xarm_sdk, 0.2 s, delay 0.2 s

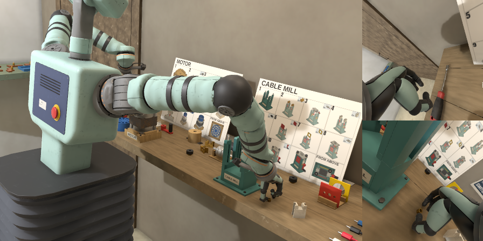R 422 -472 4, 0 0 -100, 99 -10 0, 12, tips 14 22 90, 14 57 92, 5 36 62. L 482 401 153, 0 0 -100, -55 -83 0, 9, tips 15 -24 91, 14 -55 92, 5 -36 62. Base. Camera -533 -1098 612, 64 70 -32, 75 -66 6
right.set_servo_cartesian([421.8, -472.4, 3.8, 179.8, 0.3, 84.1])
right.set_gripper_position(121)
right.move_thumb(14.2, 22.4, 90.3)
right.move_index(14.4, 56.6, 91.6)
right.move_middle(5.3, 36.4, 62.3)
left.set_servo_cartesian([481.8, 401.0, 153.2, 180.0, 0.1, -33.6])
left.set_gripper_position(91)
left.move_thumb(14.5, -24.3, 90.5)
left.move_index(14.5, -54.8, 91.8)
left.move_middle(5.4, -36.2, 62.0)
base.move(0.0, 0.0, 0.0)

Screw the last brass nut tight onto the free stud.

right.set_servo_cartesian([421.9, -473.2, 0.0, 179.8, 0.3, 84.1])
right.set_gripper_position(108)
right.move_thumb(14.2, 24.8, 90.3)
right.move_index(14.4, 54.0, 91.6)
right.move_middle(5.2, 36.5, 61.7)
left.set_gripper_position(96)
left.move_thumb(15.0, -24.4, 90.5)
left.move_index(14.2, -54.7, 91.7)
left.move_middle(5.4, -36.2, 61.9)
base.move(0.0, -0.2, 0.0)
